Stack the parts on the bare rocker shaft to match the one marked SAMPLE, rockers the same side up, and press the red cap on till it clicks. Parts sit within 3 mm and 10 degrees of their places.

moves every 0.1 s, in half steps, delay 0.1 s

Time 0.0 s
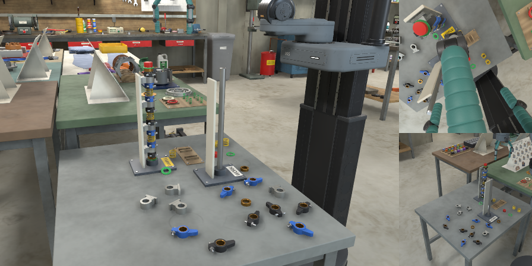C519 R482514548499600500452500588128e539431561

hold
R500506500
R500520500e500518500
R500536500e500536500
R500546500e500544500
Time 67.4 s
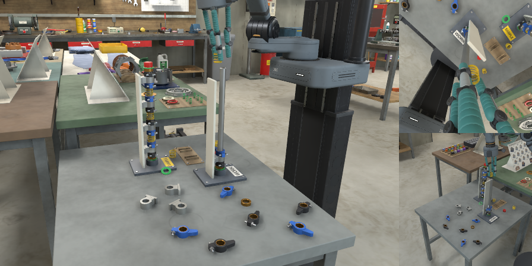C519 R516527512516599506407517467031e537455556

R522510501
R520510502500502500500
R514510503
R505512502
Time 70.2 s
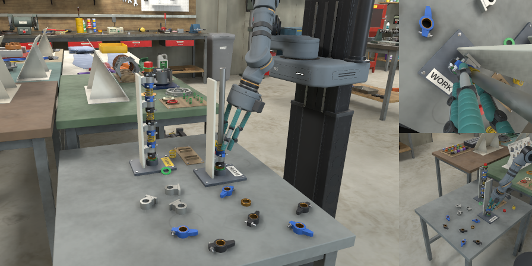C519 R521601512465593488412463469030e554484552

hold
hold
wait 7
R500500500500500500512
hold
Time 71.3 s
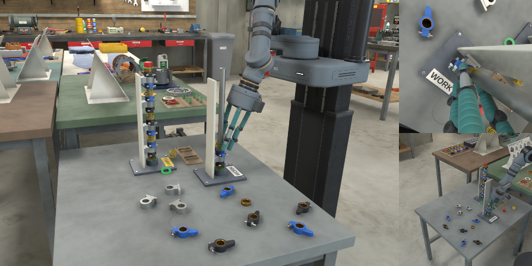C519 R521601512465593488412463469030e554484552

hold
hold
R506494504501500497500
R525482513502500490500
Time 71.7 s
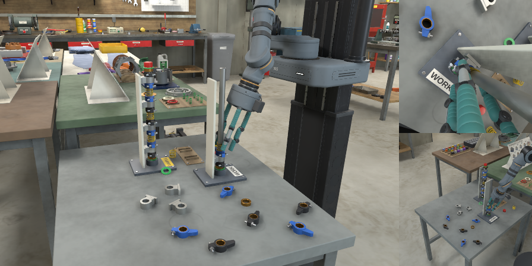C519 R521601512465593488412463469042e554484552

R539472520504502485500
R544470520506510484500
R533466512505524487540
R515454495502548490540
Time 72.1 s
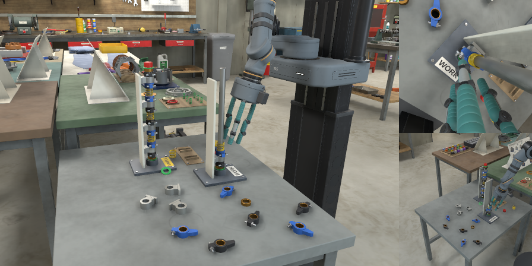C519 R528596516473596491408472471042e554475552

R504448485502562490540
R503450481501560493540
R505462487500546496535
R504480494501524497500
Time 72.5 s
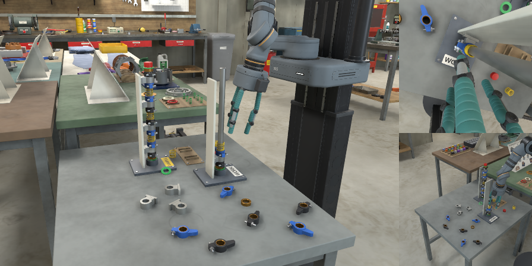C519 R531585513479598502403479509064e553468550

hold
hold
hold
hold
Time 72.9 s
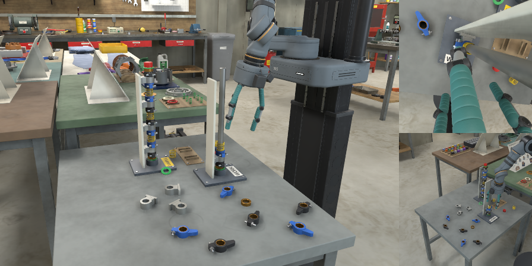C519 R531583513480598504404480520090e553467549

hold
B500502500
B501509500
B504520500
B506533500
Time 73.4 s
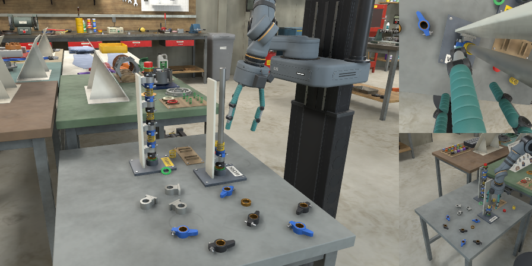C519 R531583512480598504404480519090e553467548

B507544500
B508551500
B509557500
B510561499
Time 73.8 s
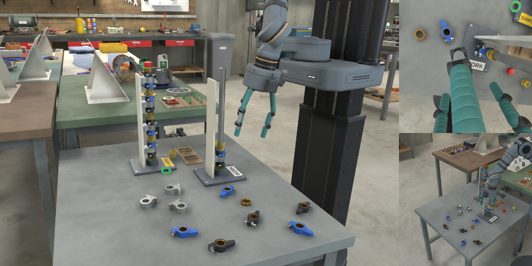C519 R538583494480598504404480519090e559467530

B510562499
B510561500
B510557500
B508551500
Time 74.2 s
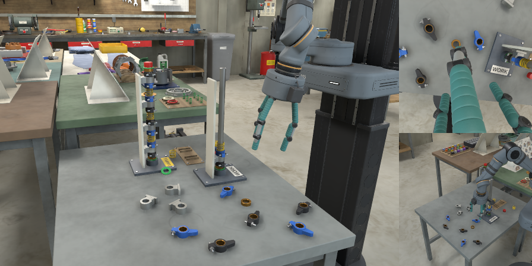C519 R547583468480598504404480519090e568467504

B506543500
B506534500
B504523500
B502511500
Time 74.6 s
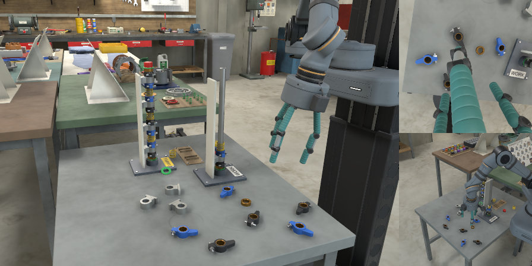C519 R554583449480598505404480519090e575468485

hold
hold
hold
hold
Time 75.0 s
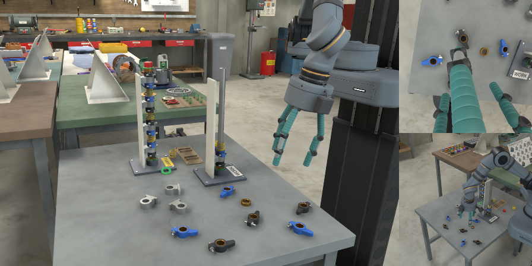C519 R554583447480598504404480520090e576468483

hold
hold
hold
R500502500
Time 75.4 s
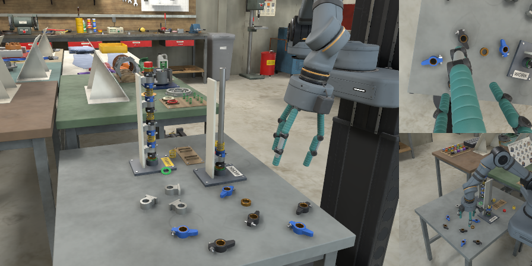C519 R554583446480598504404480520090e576467483

R500510500e500508500
R500520500e500522500
R500532500e501534502
R500544500e499542498
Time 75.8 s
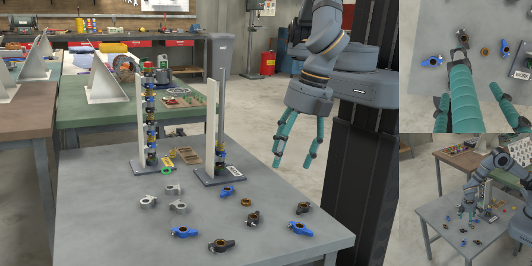C519 R554585446480598504404480520090e576470482

R500554500e498548494
R500552500e498548496
R500542500e501544502
R500540500e501542502
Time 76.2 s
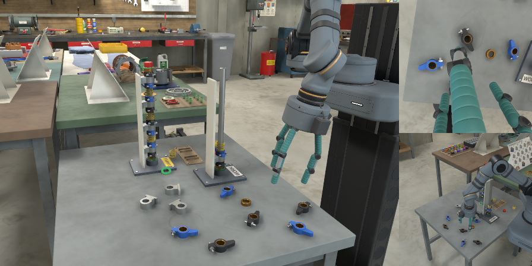C519 R554596446480598504404480520090e576480482

R500542500e500542500
R500542500e500540500
R500538500e500538500
R500536500e501538502
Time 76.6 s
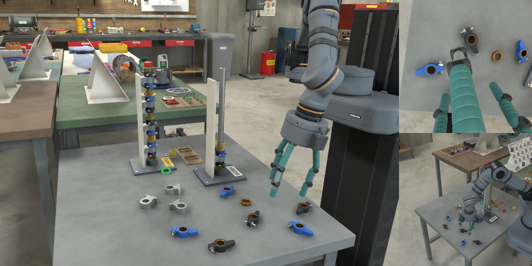C519 R554606446480598504404480520090e576489482

R500534500e501536502
R500532500e500532500
R500530500e500530500
R500528500e499530498
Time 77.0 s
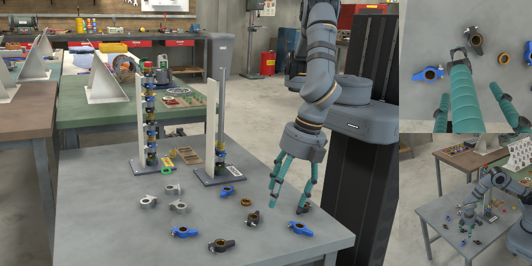C519 R554613446480598504404480519090e576497482

R500528500e498528501
R500522500e501526506
R500510500
hold
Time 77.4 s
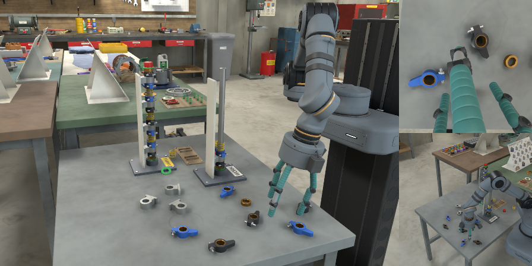C519 R554619446480598504404480519090e576504483

hold
hold
hold
R504490494499528498500
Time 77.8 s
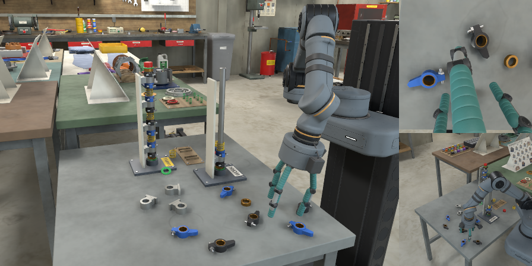C519 R554619446480598504404480520090e576504483

R508478488498558494500
R509480481495576493500
R509486476495586493500
R509492475496590495500
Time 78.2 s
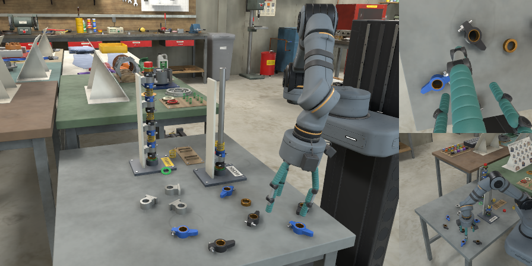C519 R556616444486599508417484554090e574504481

R510494472494590496500
R510496472492590497500
R509496475491590500500e490512502
R509498475489590500500
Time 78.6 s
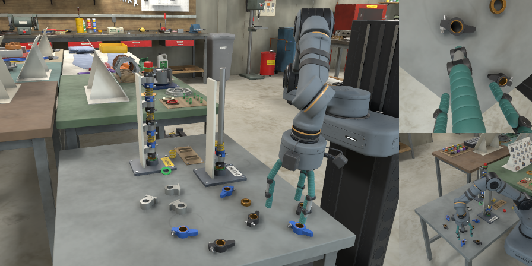C519 R558614438497599510472490595090e571507477

R509500475490588502500
R509504475493586503500
R507506475493580503500
R507506480493564503500
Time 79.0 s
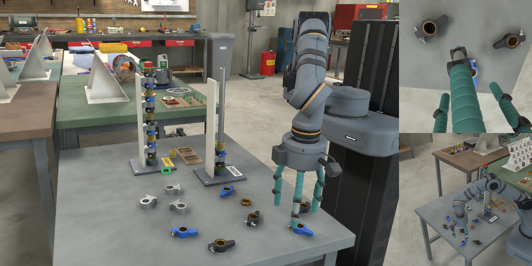C519 R560614432501600504539496592090e571509477

R505504487495548504500
R501502493497526503500
R498500496498508501500e502506506
hold
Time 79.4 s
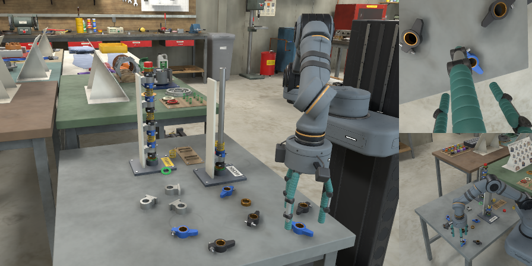C519 R561615429500600500570500572090e572510477

hold
R503522501500498500500
R503542503
R503546503500498500500
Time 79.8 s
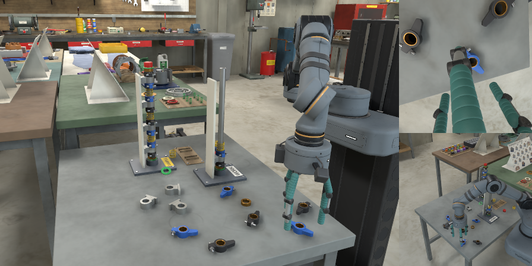C519 R561617429500600500570500571090e572511477

R503538501
R500528500
R500516500500500500485
R500506500
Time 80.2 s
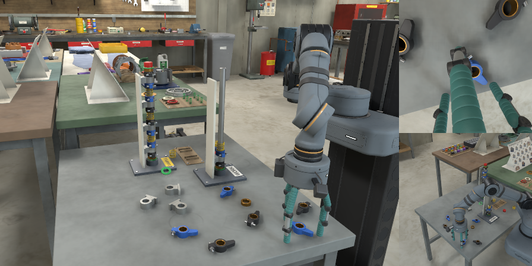C519 R561625429500600500569500572090e572516475

hold
R500500500
hold
hold
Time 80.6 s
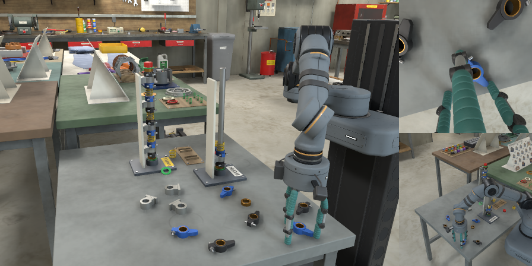C519 R561626429500600500569500572078e571517475

R500496500500500500494
R499470503
R500438504500496500500
R502410521500484500500
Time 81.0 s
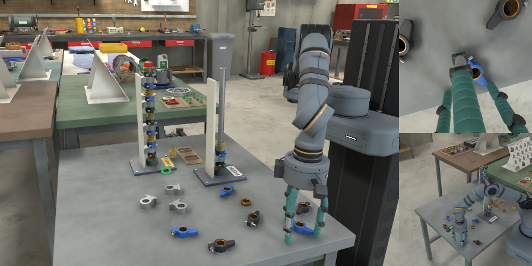C519 R561624429500600500569500572077e572515476

R506392539500472500505
R509386555502462499500
R509390566502454499500
R507394571504450498500
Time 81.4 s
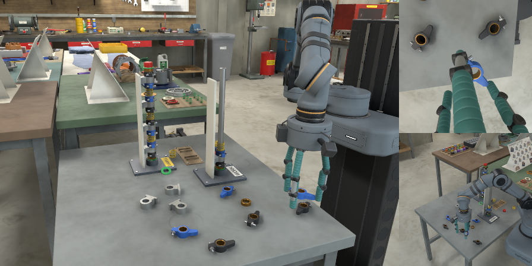C519 R562601437499600499554501584077e574499488

R506394574504446498500
R501396574504442498500
R498396575504440498500
R493396575504438498500
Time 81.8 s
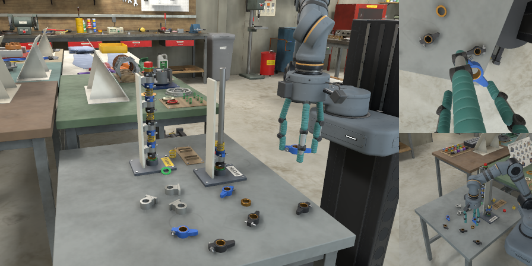C519 R563578453499600498515502599077e578485508

R489396575504434498500
R481398576504430498500
R473404579504426500500
R466412582504420500500
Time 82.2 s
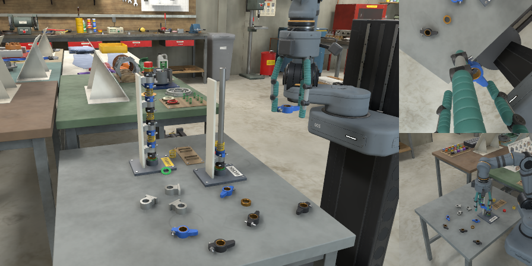C519 R560555470500600498465502594077e582479526

R460420583505416502500
R451434584508414503500
R442448584508412503500
R429462577506414504500
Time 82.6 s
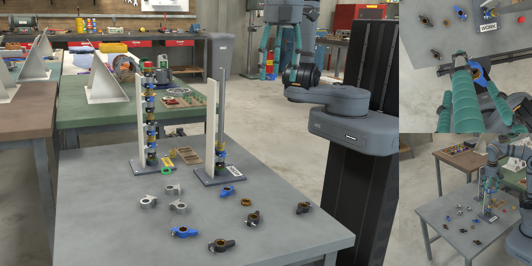C519 R552537488498600499416499555076e585478536

R417470571504414505500
R409476561503416503500
R404484550502420499500
R415496539503428497500
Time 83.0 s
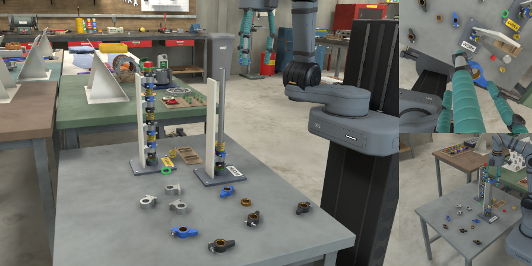C519 R535529504496600499400496492076e580478537

R437506530503442497500
R464508518503462497500
R485504506502484499500
hold
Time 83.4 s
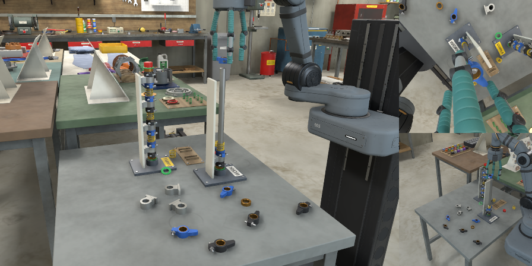C519 R521530510501600499413500450076e568481534

hold
hold
R501504513500500500500
R503510523500498500500
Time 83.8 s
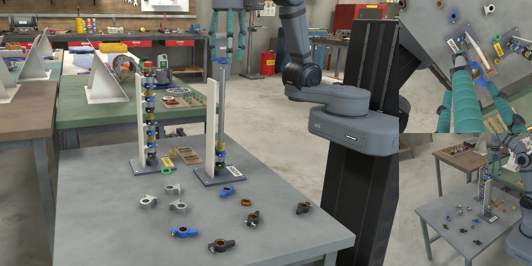C519 R520530510500600500414500449076e568481533

R503510523
R503510516
R501512506
R501514502
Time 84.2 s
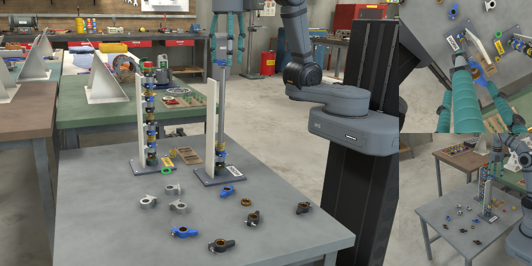C519 R521532514500600500414500448076e570481537

R500522500
R500530500499500503500
R501542502496500511500e534498533
R502552504489500520500
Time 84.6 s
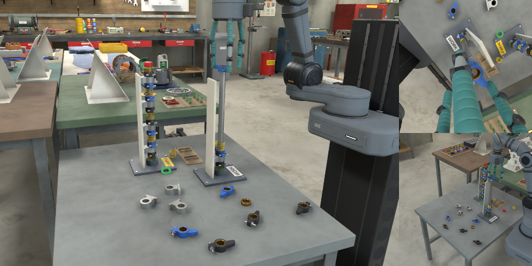C519 R521538515500600500414500448076e572481538

R502564504481498528500
R502578506480500530500
R502596506485502526500
R504608505488502518500
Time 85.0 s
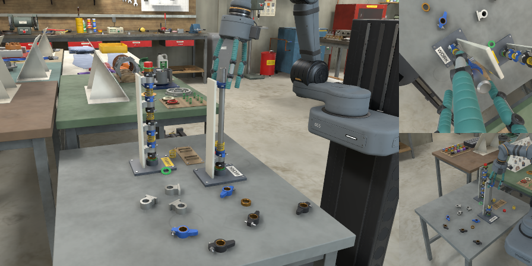C519 R521552514481598489417478449074e587479550

R504620505495500509500
R504626505
R504618505
R504602505
